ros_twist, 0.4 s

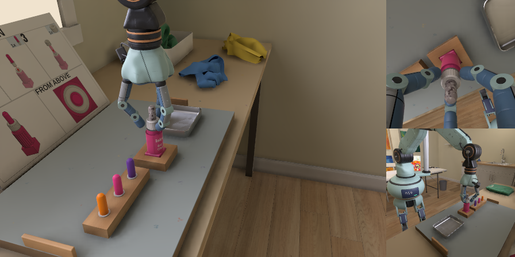R 554 216 119, -1 0 -100, -73 -69 1, 30, tips 0 -23 146, 20 11 146, -20 11 146. Base. Camera 185 643 417, 47 -73 -50, -85 -53 -2

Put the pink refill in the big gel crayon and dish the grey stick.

twist: {linear: {x: 0.000, y: 0.000, z: 0.000}, angular: {x: 0.00, y: 0.00, z: 0.54}}
gripper: {position: 0.010}
thumb: {thumb_x: 0.000, thumb_y: 0.011, thumb_z: 0.000}
index: {index_x: -0.004, index_y: -0.002, index_z: 0.000}
middle: {middle_x: 0.008, middle_y: -0.004, middle_z: 0.000}
cmd_vel: {linear: {x: 0.000, y: 0.000}, angular: {z: 0.000}}
